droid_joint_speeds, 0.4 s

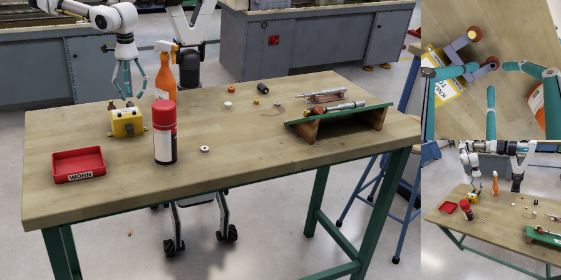R joints 119 83 -121 122 -89 86 97, 354 -338 1076, 0 0 -100, -52 85 0, 46, tips 0 -30 200, 25 15 200, -25 15 199. Torso joints 482. Base. Camera 1678 -504 1714, -79 29 -54, 33 94 3

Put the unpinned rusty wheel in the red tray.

[-0.01, 0.04, 0.00, 0.02, -0.02, 0.01, -0.02, 0.74, 0.000, 0.000, 0.000, 0.000, 0.000, 0.000, 0.000, 0.000, 0.000, 0.000, 0.000, 0.000, 0.000]
